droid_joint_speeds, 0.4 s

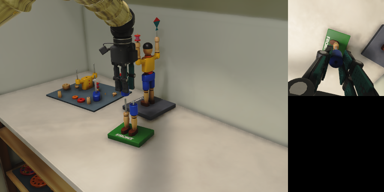R joints 155 56 13 107 -63 -68 -69, 655 -505 206, -1 0 -100, 100 3 -1, 26. Torso joints 581. Base. Camera -172 -1106 598, 78 49 -39, 52 -85 -3

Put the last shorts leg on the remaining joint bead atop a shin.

[-0.03, 0.01, -0.01, 0.02, -0.03, 0.06, -0.01, 0.86, 0.000, 0.000, 0.000, 0.000]
